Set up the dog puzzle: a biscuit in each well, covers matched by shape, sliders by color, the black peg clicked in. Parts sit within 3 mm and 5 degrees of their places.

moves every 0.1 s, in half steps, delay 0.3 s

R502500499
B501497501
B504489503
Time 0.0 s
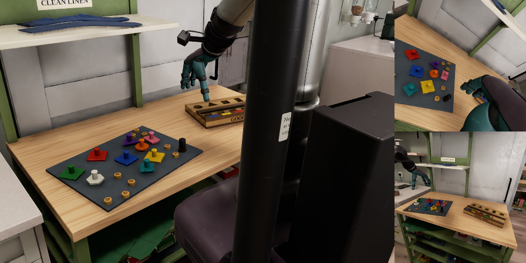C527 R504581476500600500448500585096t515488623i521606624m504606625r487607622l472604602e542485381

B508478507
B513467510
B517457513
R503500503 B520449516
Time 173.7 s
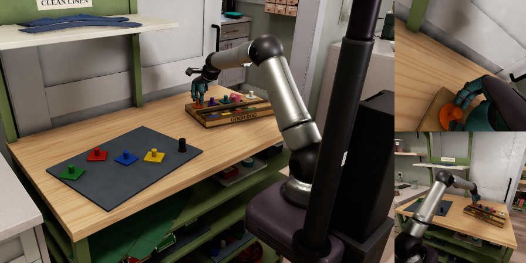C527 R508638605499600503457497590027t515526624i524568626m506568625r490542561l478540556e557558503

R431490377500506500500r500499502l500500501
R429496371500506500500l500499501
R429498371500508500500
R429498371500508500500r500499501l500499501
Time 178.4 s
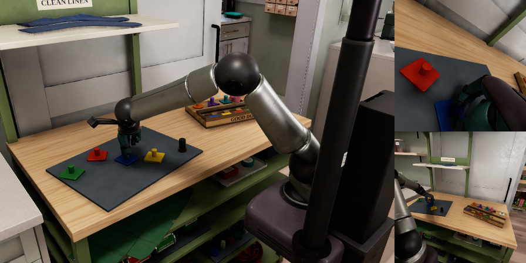C527 R447646499500600504476496597013t515533625i524560626m506561625r490540566l478539559e528556436

Rt502510497i498493498r500500497
R502496501t501509497i498494498m500496499r500500497l500500498
R504480501r500500497l500500498
R507462504501498502500i499494498m500497499
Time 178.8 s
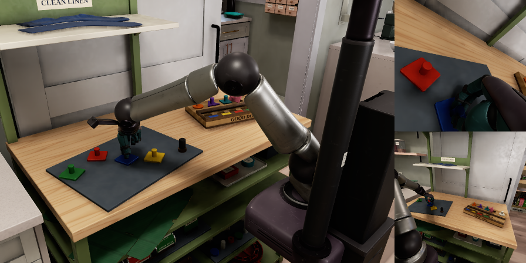C527 R447646499500600504477496597008t515536624i524559625m506559624r490540562l479539555e528556436

R518436513501494502500t502508497r499501498l500501498
R534420525500490500500
R563422550500484500500t502508498l500501499
R585436571500480500500r500501499l500501499
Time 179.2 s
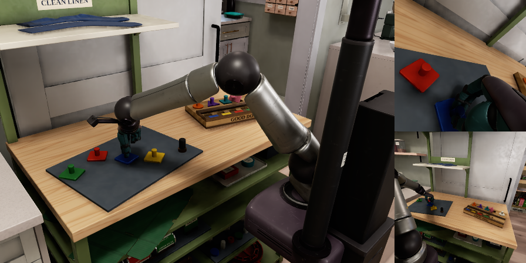C527 R447644499499600504476496597009t514536624i524559625m506559625r491540558l479540553e529555436

R604460586500476500500t501510497
R615480594500472500500r500502499
R618492597500472500500
R620496596500470500500t502511497i499493498m499496498
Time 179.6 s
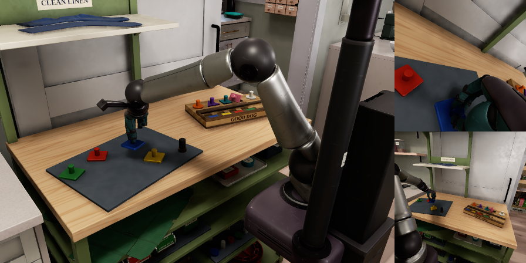C527 R453634504499600504471496596009t515535624i524559625m506559625r490541557l479541551e539547440

R620498596500472500500t502512496m499495497
R620498598500472500500
R620498598501472502500t502510497m500496499
R618496599501470502500t501508498i498494498m500498500
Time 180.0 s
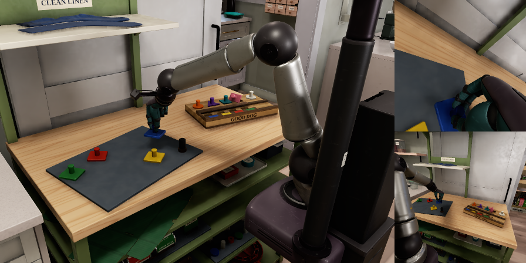C527 R472630520499600503456497590009t515536624i524559625m506559625r490543556l478541551e552540449

R618496597501470502500t501507498
R618496597502472499500t501507498
R618496597502472499500t501506498i499495498m501499499
R620496598502472499500t501505498
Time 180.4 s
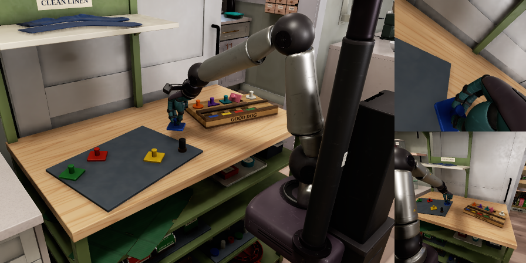C527 R490630535498600502442497582008t515536624i524560626m506559624r490543556l478541551e564537458

R621498600501470502500l500500501
R621498600501470502500t501507498m500498499
R621498600501470502500t502512496i499493497m499496498
R620498598502470501500t502517494i498490497m499493497
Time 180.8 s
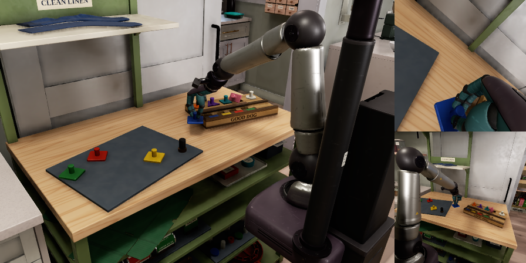C527 R505630548498600502432497573009t515536624i524560625m506559624r490543556l478541551e572537466

R620498598502470499500t503518493
R620498598502470499500t503519493i498489496m500493497
R620498598500470500500t503518494
R620500598500472500500t503517494l500500499
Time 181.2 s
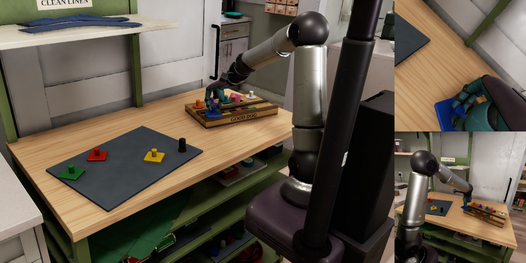C527 R526630566497600501420497560008t514536623i524559625m506559624r490543556l478541551e578539477

R620500596500472500500t502515494i498490496e538556595
R620500596500472500500t502514495i498491497m500494498e539564597
R619500594500472500500t502513496m500495498e541574598
R617500595500474500500t502512496
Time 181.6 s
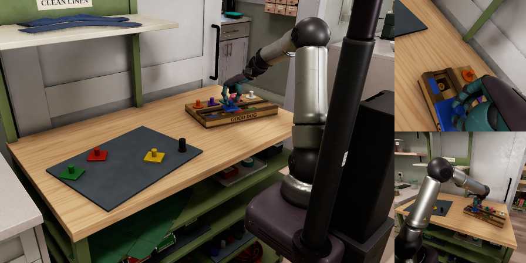C527 R544630581497600501412497547007t514537623i524559625m506559624r490543556l478541551e584545491

R611504588500480500500i498492497
R600508579502486499500t502511496m500496498
R576518559502490499500t502510497
R549524538t502506498i499495498m500498499
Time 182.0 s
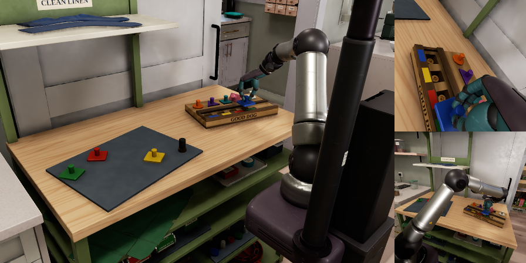C527 R563630597497600501406497533008t514536624i524559625m506559624r490543556l478541550e591555506

R525522520t502507498i499494498
hold
R504504501t502509497
Rm500497499
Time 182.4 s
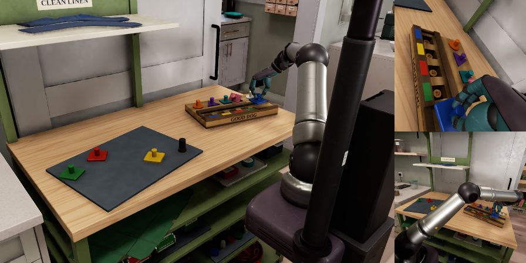C527 R576633608497600501404497526008t514536624i524559625m506559624r490543556l478541550e597568517

hold
Rt501510497i498493498
hold
hold
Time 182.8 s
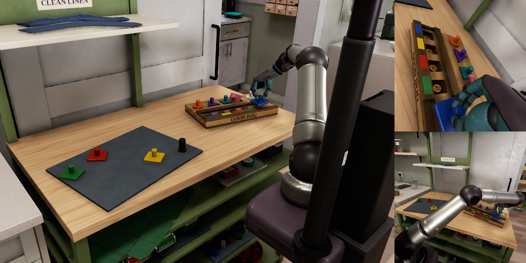C527 R578634609497600501403497526008t515536624i524559625m506559624r490543556l478541550e597570518

R499498496
R496498495t502509498
hold
hold
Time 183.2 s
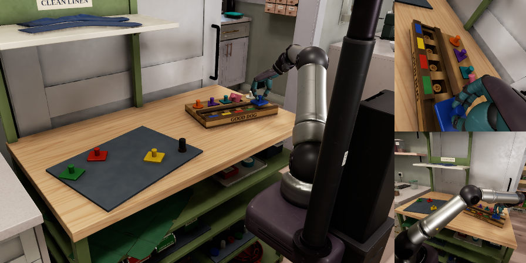C527 R578635609497600501403497526008t514536624i524559625m506559624r490543556l478541550e597570518

Rt502507498i499494498m500498499
Rt501506498i499495498
Rt501505498m500499499
Rm500499500l501500501
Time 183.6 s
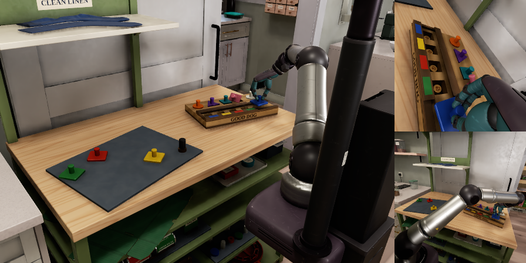C527 R577635609497600501403497526008t514536624i524559625m506559624r490543556l478541550e597569518

R499498498500506500500
R501504498498518499500t502509497i499494498m500497499
R501510498498524499500t502510497i498493498
R501514498498522499500
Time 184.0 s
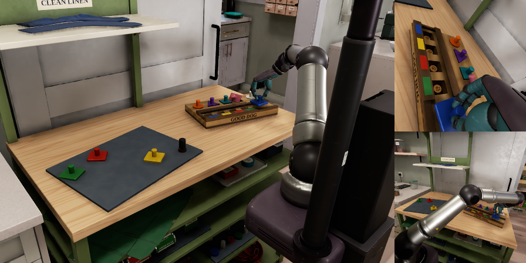C527 R577635609497600501403497526009t514535624i524559625m506559624r490543556l478541551e597569518

R499516498
R499518498
R499518496
R499514496
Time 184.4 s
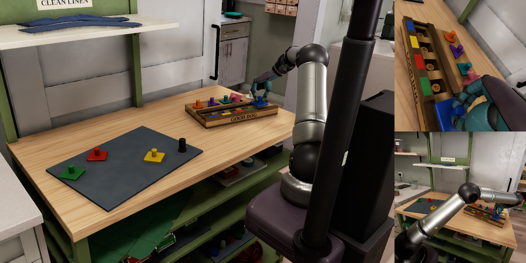C527 R577636609497600500406497535008t515536624i524560625m506559624r490543556l478541551e596567517

hold
hold
hold
R490498493
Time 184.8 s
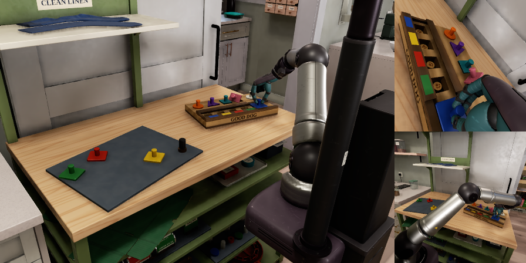C527 R577639609497600500407498537008t515536624i523560625m506559624r490543556l478541551e596567517

R477498486
R460498476
R443498469
R426498461
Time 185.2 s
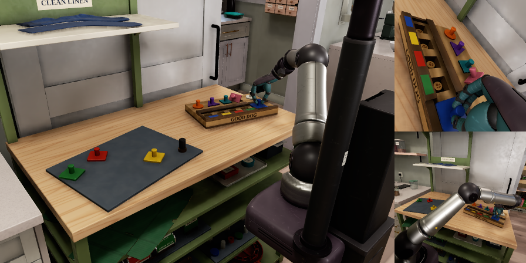C527 R577639608497600500407498537008t514536624i523559625m506559624r490543556l478541551e596567517

R411498453
R401498448
R396498443t501509498i499493498
R392498444
